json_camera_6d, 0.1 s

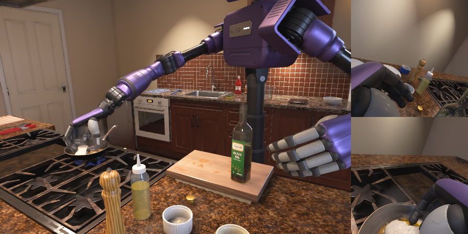R -482 177 1252, -4 100 -8, -100 -5 -5, 27, tips 28 45 196, 29 120 199, 11 76 129, -17 70 115, -37 68 104. L 348 90 783, -64 34 69, 68 -18 71, 89, tips 26 -24 218, 37 -140 219, 7 -140 219, -22 -141 212, -48 -144 191. Camera 504, -3 -97 -25
{"right": {"position": [-0.482, 0.177, 1.252], "rotation": [0.055, -0.078, -0.995, -0.998, -0.045, -0.052], "gripper": 0.027, "thumb": [0.028, 0.045, 0.196], "index": [0.029, 0.120, 0.199], "middle": [0.011, 0.076, 0.129], "ring": [-0.017, 0.070, 0.115], "little": [-0.037, 0.068, 0.104]}, "left": {"position": [0.348, 0.090, 0.783], "rotation": [-0.368, -0.923, 0.114, 0.678, -0.183, 0.712], "gripper": 0.089, "thumb": [0.026, -0.024, 0.218], "index": [0.037, -0.140, 0.219], "middle": [0.007, -0.140, 0.219], "ring": [-0.022, -0.141, 0.212], "little": [-0.048, -0.144, 0.191]}}

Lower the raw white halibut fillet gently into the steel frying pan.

{"right": {"position": [-0.483, 0.156, 1.247], "rotation": [0.056, -0.076, -0.996, -0.998, -0.045, -0.052], "gripper": 0.033, "thumb": [0.027, 0.041, 0.203], "index": [0.027, 0.125, 0.207], "middle": [0.011, 0.076, 0.130], "ring": [-0.017, 0.070, 0.115], "little": [-0.037, 0.068, 0.104]}, "left": {"position": [0.348, 0.090, 0.783], "rotation": [-0.369, -0.922, 0.114, 0.678, -0.183, 0.712], "gripper": 0.090, "thumb": [0.027, -0.024, 0.218], "index": [0.036, -0.140, 0.219], "middle": [0.007, -0.140, 0.219], "ring": [-0.022, -0.141, 0.212], "little": [-0.048, -0.144, 0.191]}}
